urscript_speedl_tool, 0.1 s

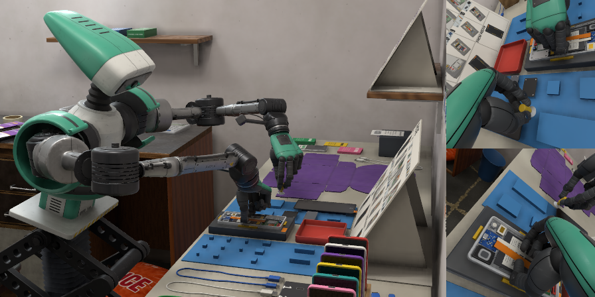R 54 593 1532, 0 100 0, 33 -1 94, 6, tips 17 32 107, 18 62 108, 6 43 74, -10 40 66, -22 39 59. L 151 540 1675, 0 100 0, -31 0 95, 4, tips 15 -36 125, 24 -55 126, 6 -56 125, -10 -43 56, -22 -42 51. Base. Camera 614, 0 25 97, 100 2 0

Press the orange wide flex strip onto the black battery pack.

speedl(in_tool([0.000, 0.000, 0.000, 0.00, 0.00, 0.00]), a=5) # right
rq_move(239) # right
set_thumb([0.000, 0.000, 0.000]) # right
set_index([0.000, 0.000, 0.000]) # right
set_middle([0.000, 0.000, 0.000]) # right
set_ring([0.000, 0.000, 0.000]) # right
set_little([0.000, 0.000, 0.000]) # right
speedl(in_tool([0.000, 0.000, 0.000, 0.00, 0.00, 0.00]), a=5) # left
rq_move(255) # left
set_thumb([0.000, 0.000, 0.000]) # left
set_index([0.000, 0.000, 0.000]) # left
set_middle([0.000, 0.000, 0.000]) # left
set_ring([0.000, 0.000, 0.000]) # left
set_little([0.000, 0.000, 0.000]) # left
set_base([0.000, 0.000, 0.00])
